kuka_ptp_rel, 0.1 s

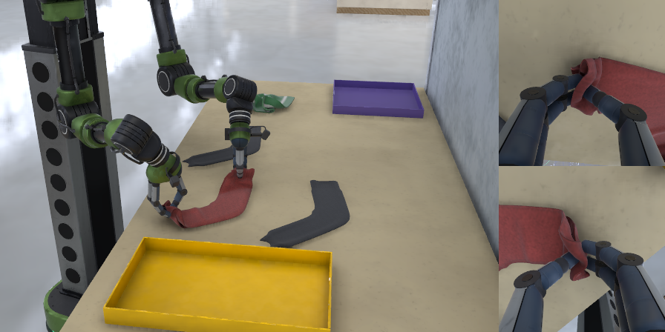R joints 31 -6 113 43 -100 104, 418 -329 844, 2 3 -100, -57 -82 -4, 0, tips 0 -10 144, 12 7 147, -12 6 147. L joints -29 10 94 26 -71 141, 502 -65 845, 1 -3 -100, 39 -92 3, 0, tips 0 7 144, 12 -7 147, -12 -8 147. Torso joints 638. Base. Camera 1097 -1426 1571, -35 83 -43, 92 38 0

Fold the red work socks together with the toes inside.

R: PTP_REL {A1 -0.27, A2 0.18, A3 0.45, A4 0.03, A5 -0.29, A6 0.63}
L: PTP_REL {A1 -0.12, A2 0.19, A3 0.31, A4 -0.13, A5 -0.41, A6 0.34}
